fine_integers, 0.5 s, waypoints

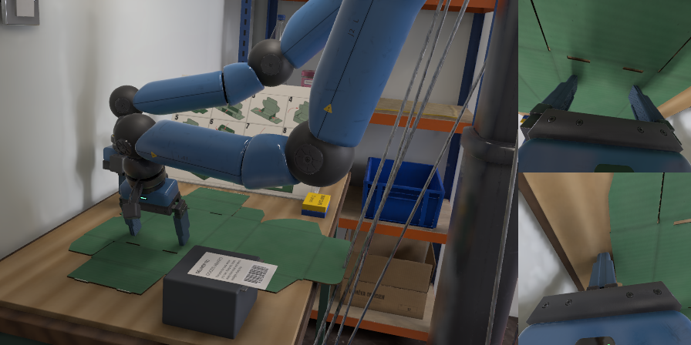R 615 -94 24, 0 0 -100, -100 6 0, 0. L 469 53 31, -2 -38 -93, 100 -6 0, 94. Base. Camera 85 901 437, 21 -93 -28, -97 -24 7
61511,-9435,2404,-21495,22895,-17,0,46925,5266,3102,20714,19548,-4031,9397,0,0,0

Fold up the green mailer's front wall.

60640,-9279,3745,-21514,22921,34,0,46867,5333,2087,20740,19564,-4005,9400,-6,0,0
